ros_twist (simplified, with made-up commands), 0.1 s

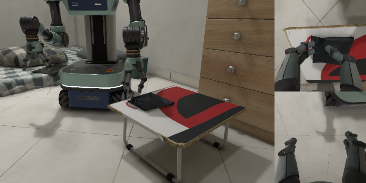R 328 -238 297, 0 0 -100, 0 100 0, 126, tips 0 -75 146, 12 74 147, -12 74 147. L 510 322 260, 4 6 -100, -66 75 1, 27, tips 0 22 145, 12 -21 147, -12 -22 146. Camera 1352 424 559, -94 -10 -34, -11 99 0

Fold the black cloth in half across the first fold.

right_twist: {linear: {x: 0.000, y: 0.000, z: 0.000}, angular: {x: 0.00, y: 0.00, z: 0.00}}
right_gripper: {position: 0.126}
right_thumb: {thumb_x: 0.000, thumb_y: 0.000, thumb_z: 0.000}
right_index: {index_x: 0.000, index_y: 0.000, index_z: 0.000}
right_middle: {middle_x: 0.000, middle_y: 0.000, middle_z: 0.000}
left_twist: {linear: {x: 0.041, y: -0.044, z: 0.086}, angular: {x: 0.35, y: -0.26, z: 0.12}}
left_gripper: {position: 0.027}
left_thumb: {thumb_x: 0.000, thumb_y: 0.000, thumb_z: 0.000}
left_index: {index_x: 0.000, index_y: 0.000, index_z: 0.000}
left_middle: {middle_x: 0.000, middle_y: 0.000, middle_z: 0.000}
